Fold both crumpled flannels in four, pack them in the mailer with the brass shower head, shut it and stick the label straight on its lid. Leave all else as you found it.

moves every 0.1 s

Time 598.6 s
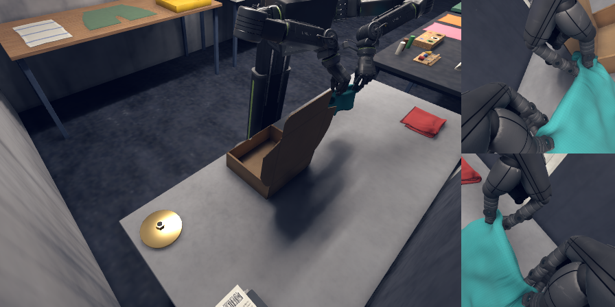C546 R603635468500600500579500439003t512527605i521542605m506543606r492536547l482535542e516572464 L625635478500600500506500600003t514470605i522456606m506454606r492464547l482465542e692573542

B485432523
B485435521
B486440520
B487447518
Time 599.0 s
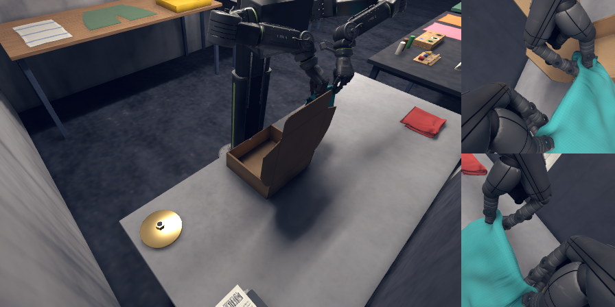C546 R583635464500600500583500444003t512527605i521542605m506543606r492536547l482535542e496572455 L604635476500600500500500600003t513470605i522456606m506454606r492464547l482465542e667573544

B489454515
B491463512
B494472509
B496482506
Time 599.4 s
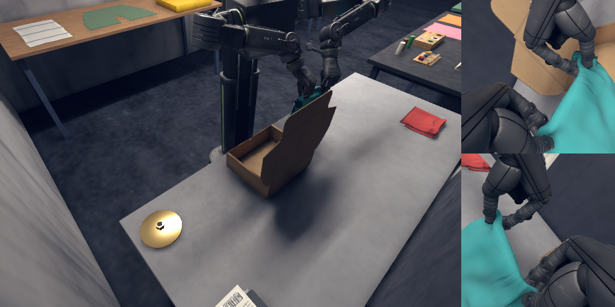C546 R572635462500600500585500447003t513527605i521542605m506543606r492536547l482535542e484572449 L593635474500600500497500600003t513470605i522456606m506454606r492464547l482465542e652573544

hold
B498494503
B497486506
B494474510
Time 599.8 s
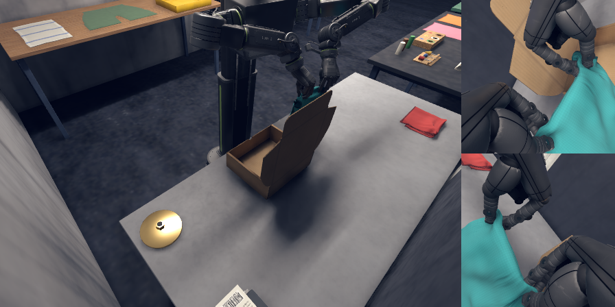C546 R571635462499600500585500448003t513527605i521542605m506543606r492536547l482535542e481572447 L592636474499600500495500600003t513470605i522456606m506454606r492464547l482465542e647573544

B492464513
B490455516
B489446520
B488440523
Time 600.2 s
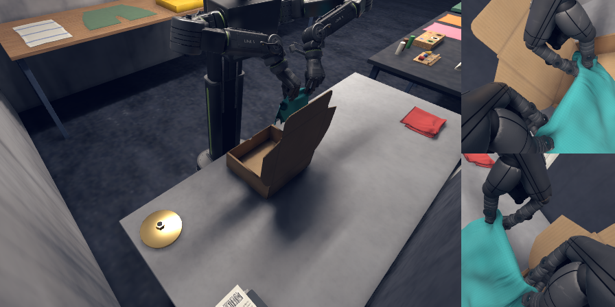C546 R555635457500600500588500452003t513527605i521542605m506543606r492536547l482535542e469572439 L576635470500600500490500600003t513470605i522456606m506454606r492464547l482465542e631573543

B487436524
B486434525
B486433525
B486434525
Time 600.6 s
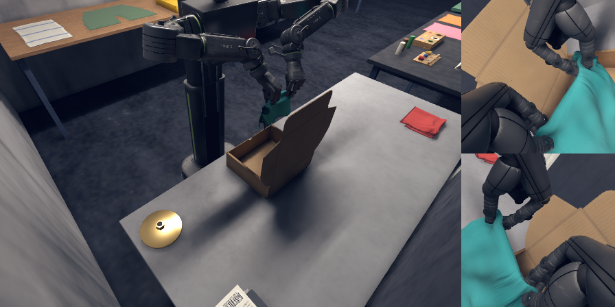C546 R536635450500600500591500459003t513527605i521542605m506543606r492536547l482535542e453572426 L556635465500600500483500599003t513470605i522456606m506454606r492464547l482465542e606573542

B487437523
B488442522
B489449519
B491457516
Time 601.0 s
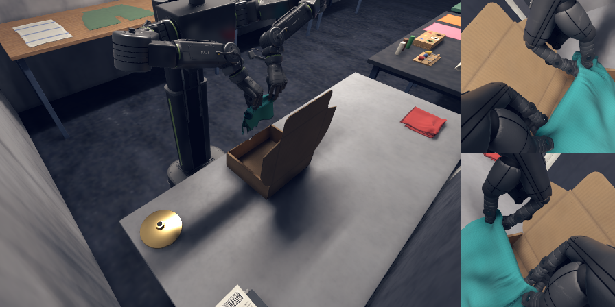C546 R520635443500600500593500464003t513527605i521542605m506543606r492536547l482535542e438572414 L539636459500600500477500597003t513470605i522456606m506454606r492464547l482465542e584573539

B493466513
B495476509
B497487505
hold
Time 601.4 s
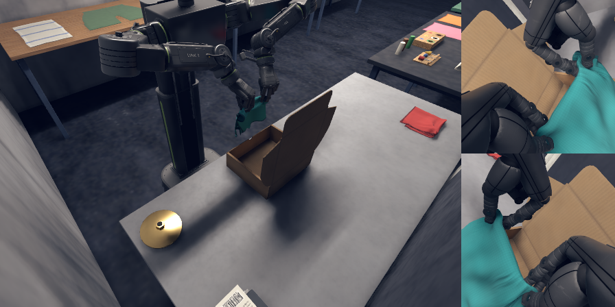C546 R515635440500600500594500466003t513527605i521542605m506543606r492536547l482535542e432572408 L533635456500600500475500597003t513470605i522456606m506454606r492464547l482465542e574573537

hold
hold
hold
hold
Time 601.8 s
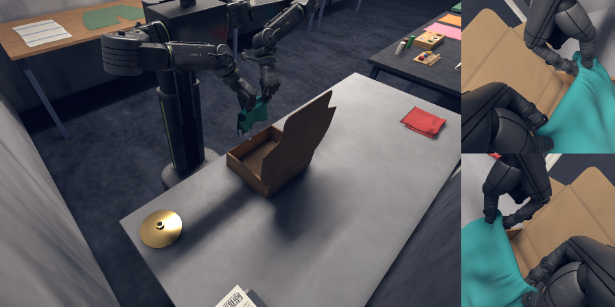C546 R516635440500600500594500466003t513527605i521542605m506543606r492536547l482535542e432572408 L534636457500600500475500597003t513470605i522456606m506454606r492464547l482465542e574573537

hold
hold
hold
hold
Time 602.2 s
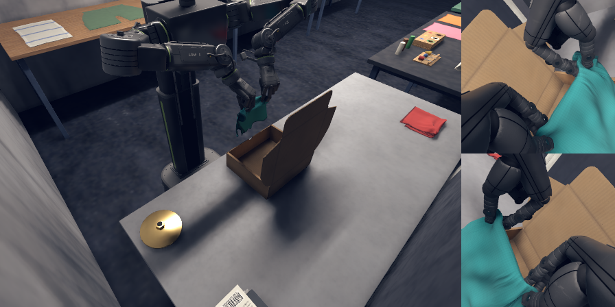C546 R515635440500600500594500466003t513527605i521542605m506543606r492536547l482535542e432572408 L534636457500600500475500597003t513470605i522456606m506454606r492464547l482465542e574573537

hold
R499499501 L499499501
hold
hold
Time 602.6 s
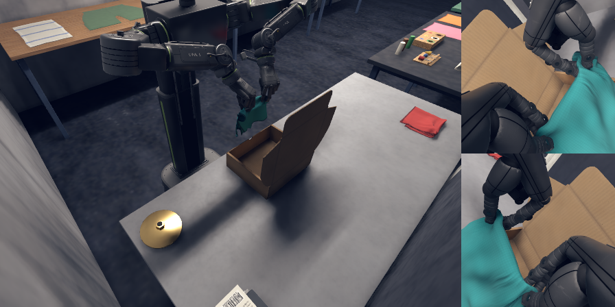C546 R515635440500600500594500466003t513527605i521542605m506543606r492536547l482535542e432572408 L534635457500600500475500597003t513470605i522456606m506454606r492464547l482465542e574573537

hold
hold
hold
hold
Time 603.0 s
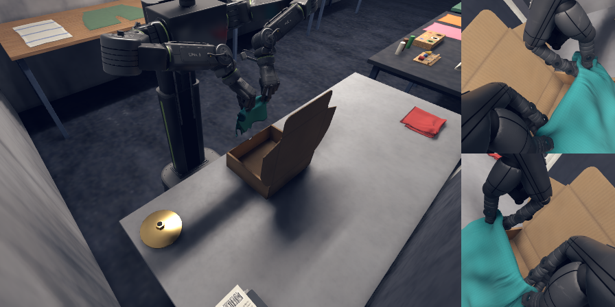C546 R516635440500600500594500466003t513527605i521542605m506543606r492536547l482535542e432572408 L534635457500600500475500597003t513470605i522456606m506454606r492464547l482465542e574573537

R510499489497500498500 L511499489497500498500
R521499477495500495500 L522499478495500495500
R529501468493500494500 L530500469493500493500
R530504467492500493500 L531504469492500493500
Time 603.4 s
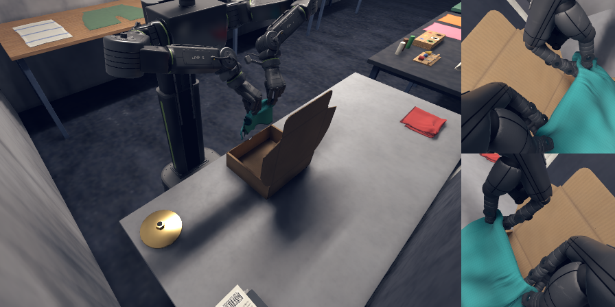C546 R522635433504600495594494466003t513527605i521542605m506543606r492536547l482535542e433573408 L540635450504600495475506597003t513470605i522456606m506454606r492464547l482465542e574574536

R521514476492500493500e510513498 L522514478492500493500e501514492
R510526488493500493500 L512526490492500493500e502518493
R500535499493500494500 L501535500493500494500e504525495
R495540506494500494500 L495541506494500495500e504531495
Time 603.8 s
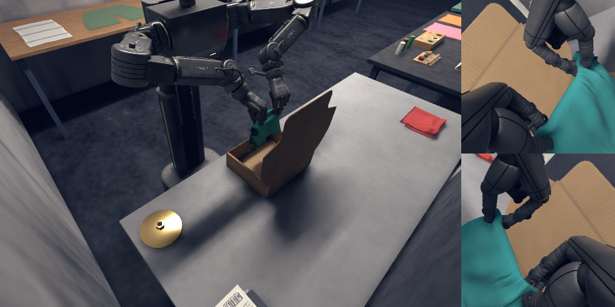C546 R526643429511599487593485467003t513528605i521542606m506543606r492536547l482535542e436578407 L545643446511599487476515596003t513470605i522456606m506454606r492464547l482465542e575579534

R492543509495500495500 L492542509495500495500
R491543510495500495500 L492543510495500496500
R495541505496500496500 L496541505496500496500
R501537498496500497500 L502538499496500496500
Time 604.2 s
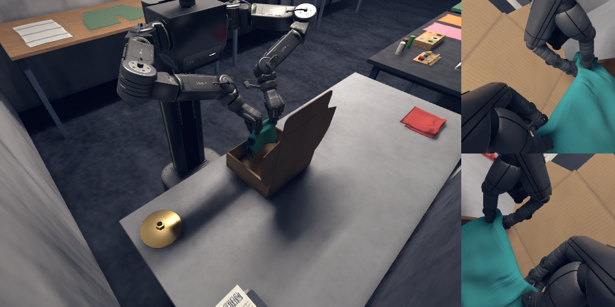C546 R525657431516597483592479468002t513528605i521542606m506543606r492536547l482535542e438589406 L543657447516597483477521595003t513470605i522456606m506454606r492464547l482465542e576590532

R508534490496500497500e509525501 L509535491496500496500e498526493
R514532484496500497500e510522502 L514533485496500497500e497521491
R517531481497500497500e511521503 L517532481497500497500e495521488
R518531480497500497500e511522504 L519531480497500497500e495521489
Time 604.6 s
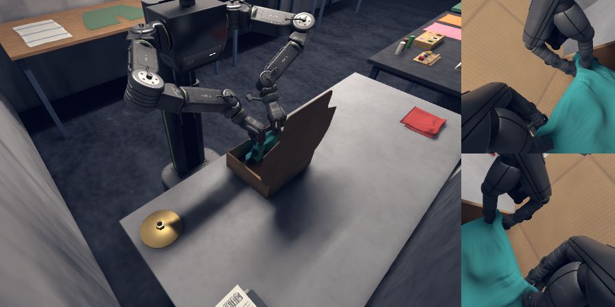C546 R529667426519596479592475469002t513528605i521542606m506543606r492536547l482535542e441597406 L547667442519596479477525594003t513470605i522456606m506454606r492464547l482465542e575598529

R517530479497500497500e510522504 L519530480497500497500
R517529480497499497500e511522505 L519529480496500497500
R517528480497500497500e512522506 L518528481497500497500
R517528480497500497500e513522507 L518528481497500497500
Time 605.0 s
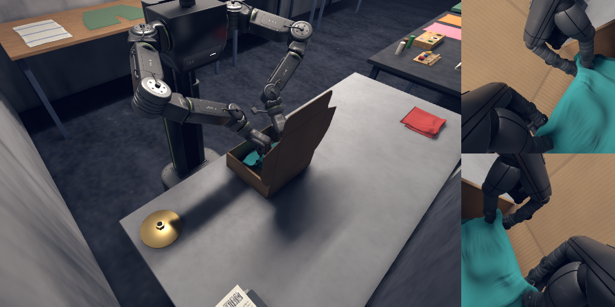C546 R535675420521595477591472470002t513528605i521542606m506543606r492536547l482535542e444604408 L553675436521595476478528593003t513470605i522456606m506454606r492464547l482465542e573605526

R517528480497500497500e514522508 L518528481497500497500
R517528480497500497500 L518528481497500497500
R517526481497500497500 L517527482497500498500
R515525482497500498500 L516525483497500498500
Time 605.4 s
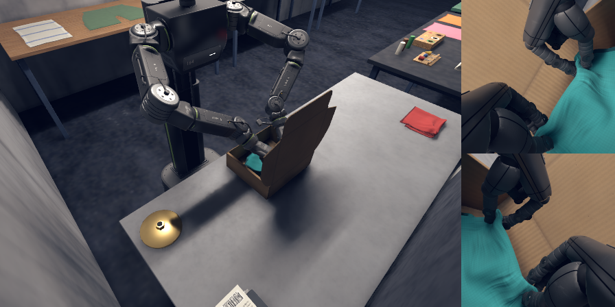C546 R541685413524593474590468470002t513528605i521542606m506543606r492536547l482535542e448611410 L560685429524593474479532593003t513470605i522456606m506454606r492464547l482465542e570611522

R513523484 L514523485
R511520487 L512520488
R507514492t501511496i498496498m499496497r500500501l500500501 L508514493t501489496i497505498m499503497r500500501l500500501
R503507496t500502499i500508501m499506499r500499503l501499503 Lt500500499i499495500m499496499r500501505l500501502
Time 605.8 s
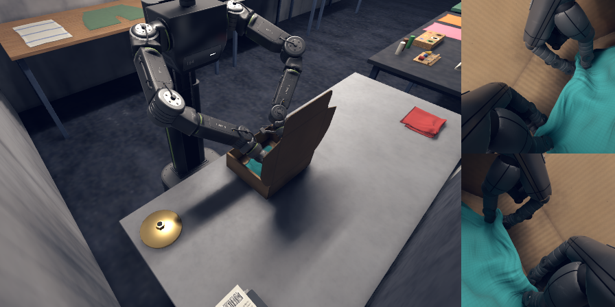C546 R545692408525593472590468471003t513528604i521544606m506544606r492536548l482535543e451616413 L563692425525593472479533592003t513470605i521455606m506453605r492464547l482465543e567617520

Rt500495500i500513500m499512499r500497506l501498506 L501502499t500507500i500489500m499491500r500503506l501502505
Rt499493500i500515500m500512499r500498507l500499504 Lt500509500i499488499m500491500r500501506l501502506
Rt499493500i499509499m500508500 Lt500508500i499491499
Rt500497500i499503499l500500501 Lt500503500i499497499r500500502
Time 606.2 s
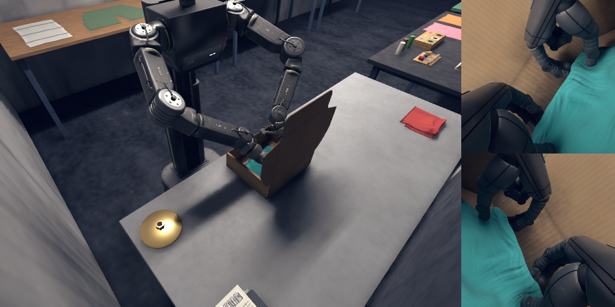C546 R545692408525593472590467471022t512522604i520558605m505557605r492533555l482534548e451617413 L563692425525593472479533592022t513478604i520443605m505443605r492466554l482468549e567618519

Rl500500501 Lr500500502l500500501
R499497501i500499500l501499502 L499497501r500500501
R499486502 L498486502e504488500
R497473503l500500501 L497473504e508479502
R495461506501500500500l500500501e494471490 L495461507501500500500e511470504
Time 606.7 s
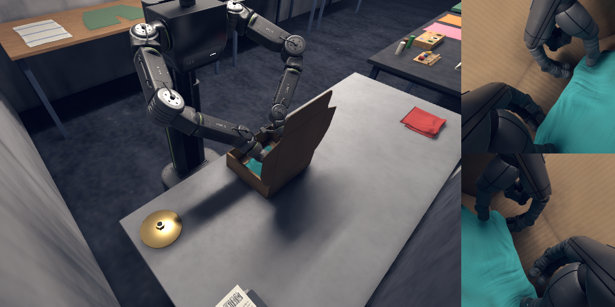C546 R545689408525593472590467471023t513522604i520557605m505557605r492534555l482533550e451615412 L563689425525593472479533592022t513478604i520443605m505443605r492466555l482468550e568615520

R491455510502500501500e492465489 L491455510502500501500e512465506
R486450516503500503500e490459489 L486451516504500503500e513461510
R480448522505500505500e487455489 L481448522505500505500e512456512
R475446526506500506500e485451491 L478446527507500506500e512453516
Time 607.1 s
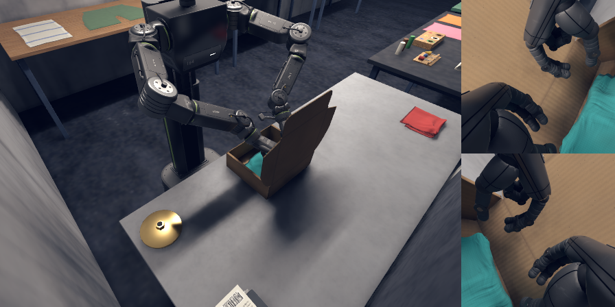C546 R541674412523594475591470470023t513522604i520557605m505557605r492534555l482533550e447602408 L560674429523594475478530593022t513478605i520443605m505443605r492466555l482468550e572603523

R472447527507500507500t500498500i500502500m500502500e490467495 L476447531508501507500t500502500i500498500m500499500e509452517
R466450526508499507500e477455495 L478450537508501507500e508454522
R461454524508498507500t500497500i500503500m500503500e471456496 L480454542508501507500t500503500i500497500m500497500
R454458522508498507500t500497500i500503500m500503500 L483459548508502507500t500503500i500497500m500497500
